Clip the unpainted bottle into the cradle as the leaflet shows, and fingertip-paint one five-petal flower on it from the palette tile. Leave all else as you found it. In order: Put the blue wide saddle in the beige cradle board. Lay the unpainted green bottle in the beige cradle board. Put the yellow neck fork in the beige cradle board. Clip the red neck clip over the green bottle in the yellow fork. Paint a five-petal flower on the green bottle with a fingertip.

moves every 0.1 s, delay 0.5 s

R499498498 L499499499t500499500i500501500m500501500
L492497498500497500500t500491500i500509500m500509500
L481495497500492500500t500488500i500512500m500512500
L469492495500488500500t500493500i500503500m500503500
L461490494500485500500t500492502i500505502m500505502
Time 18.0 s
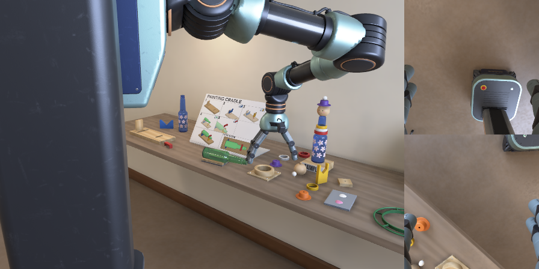C517 R558597493500600500401500488126t500425646i512574647m488574647e583508423 L373612517500600500599500512126t500575645i512426647m488426647e382561438

L456488494501483500500t500501500i500503500m500503500
L456488494501482500500t500500499i500503499m500503499
L456488494500482500500t500500499i500501499m500501499
L457489494500483500500t500492501i500505501m500505501
L461490494500485500500t500478502i500516502m500516502
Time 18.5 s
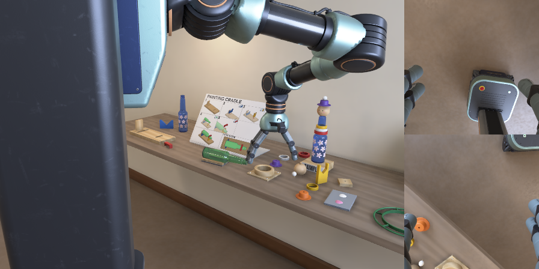C517 R558597493500600500401500488126t500425646i512574647m488574647e583508423 L359608516500600500595500531109t500563647i512436648m488436648e373560438

L466491494500486500500t500495500i500504500m500504500
L477493496500491500500t500507498i500495498m500495498
L490496498500496500500i500491498m500491498
hold
hold
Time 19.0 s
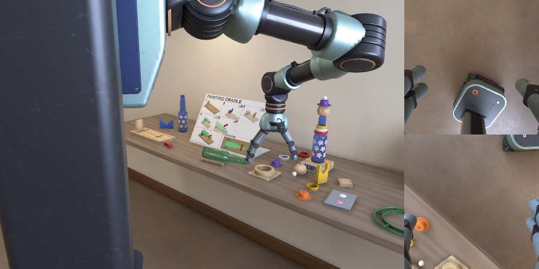C517 R558597493500600500401500488126t500425646i512574647m488574647e583508423 L339603513500600500583500556093t500555647i512444648m488444648e356555436

Lt500501500
L500500499
hold
L500500498
hold
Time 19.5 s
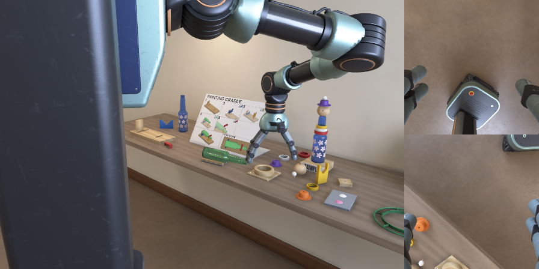C517 R558597493500600500401500488126t500425646i512574647m488574647e583508423 L333602512500600500577500564104t500561645i512440646m488440646e352554436

hold
hold
L499499499 B501501499
B504502497
B509504495
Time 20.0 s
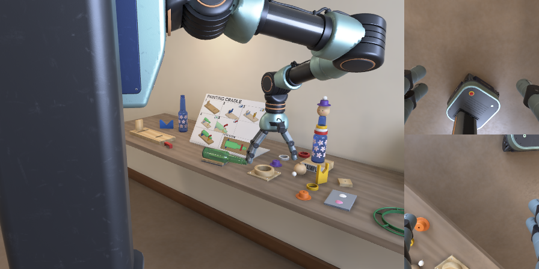C517 R558597493500600500401500488126t500425646i512574647m488574647e583508423 L333602512500600500577500563105t500562645i512440646m488440646e352554436

B514507492
B519510489
B524512486
B528513483
B532515480
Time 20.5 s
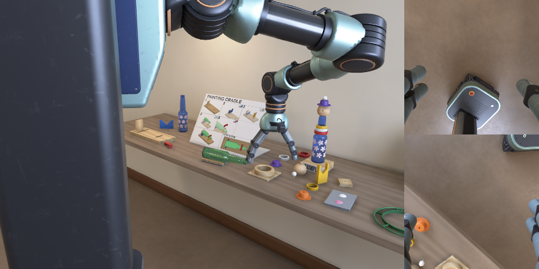C517 R558597493500600500401500489126t500425646i512574647m488574647e582508424 L333601515499600500578500563105t500562645i512440646m488440646e352554438

B535517479
R500499499 B539519477
B544521474
B547522472
B551524470
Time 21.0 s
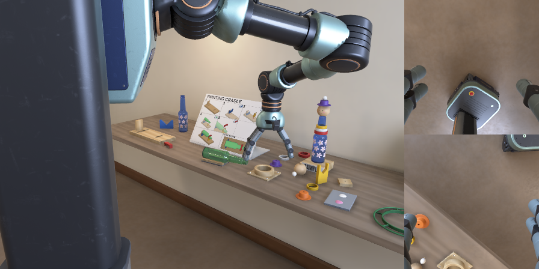C517 R555597500500600500400500496126t500425646i512574647m488574647e576508428 L332602536500600500582500558105t500562645i512440646m488440646e347554456

B553525468
B556526466
B559528464
B562529463
B565530462
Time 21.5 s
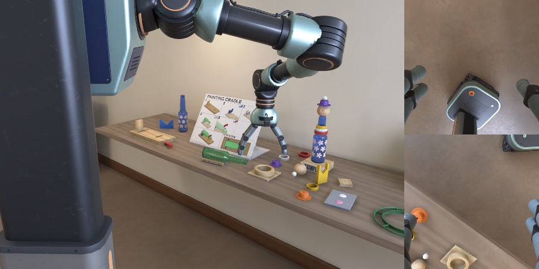C517 R552597512500600500400500506126t500425646i512574647m488574647e565509438 L334602571500600500587500549105t500562645i512440646m488440646e340554489

B567531461
B566531460
B569532459
B570532458
B569531459
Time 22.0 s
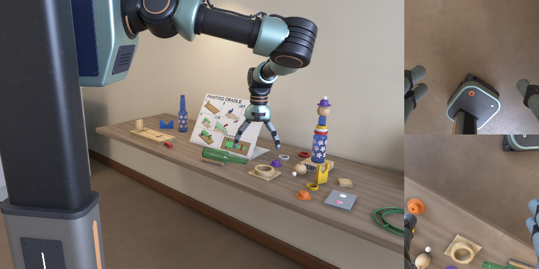C517 R550597528500600500402500519126t500425646i512574647m488574647e553508453 L341602616500600500593500537105t500562645i512440646m488440646e337554533

B568531459
B568531460
B568532459
B566531460
B565530461
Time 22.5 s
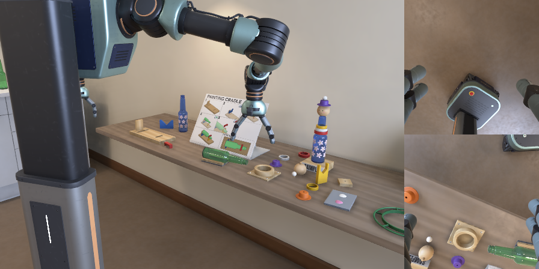C517 R550597545500600500405500533126t500425646i512574647m488574647e542508471 L356602660500600500597500523105t500562645i512440646m488440646e340554583

B565530462
B563529462
B560528464
B557526466
B556526467
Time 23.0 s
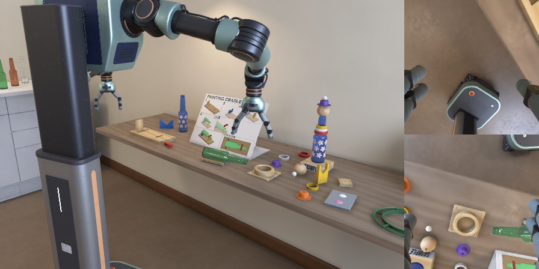C517 R553597564500600500412500548126t500425646i512574647m488574647e534508491 L380602710500600500600500507105t500562645i512440646m488440646e351554631

B552525469
B548523471
B546522472
B542520475
B538518477
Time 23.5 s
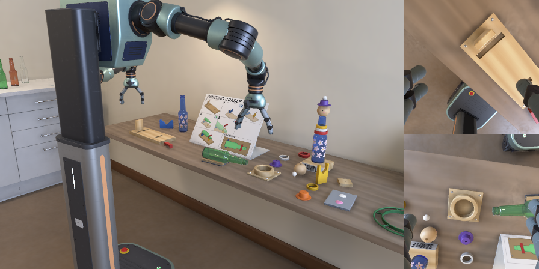C517 R558597579500600500419500559126t500425646i512574647m488574647e529508509 L405602746500600500600500494105t500562645i512440646m488440646e366554673

B533516480
B529515482
B525512485
B520510488
B516508490
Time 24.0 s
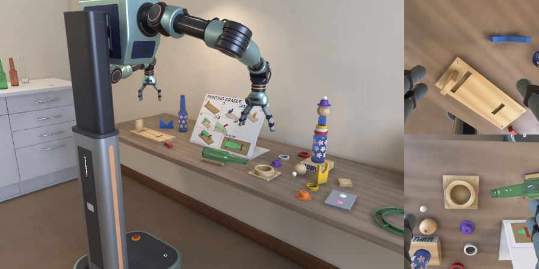C517 R562597589500600500425500566126t500425646i512574647m488574647e527508523 L427602770500600500599500485105t500562645i512440646m488440646e381554702

B511506493
B507503496
hold
hold
hold
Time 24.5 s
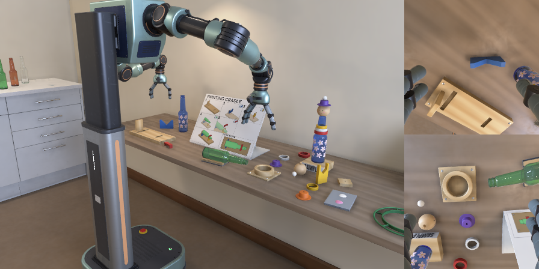C517 R565597594500600500428500570126t500425646i512574647m488574647e526508530 L438602781500600500598500480105t500562645i512440646m488440646e390554717

hold
hold
L503514493
L506528485
L508537478
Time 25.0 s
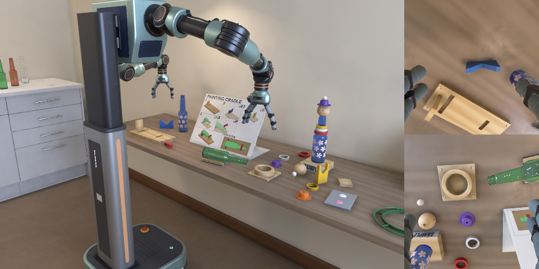C517 R565597594500600500429500570126t500425646i512574647m488574647e526508531 L439602782500600500598500479105t500562645i512440646m488440646e391554719

L509540476
L508535480
L506526486
L503514492
L500504497
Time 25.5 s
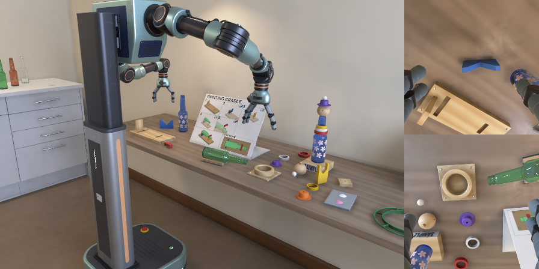C517 R565597594500600500429500570126t500425646i512574647m488574647e526508531 L442612776500600500598500480105t500562645i512440646m488440646e393557713

hold
hold
hold
hold
L499498501
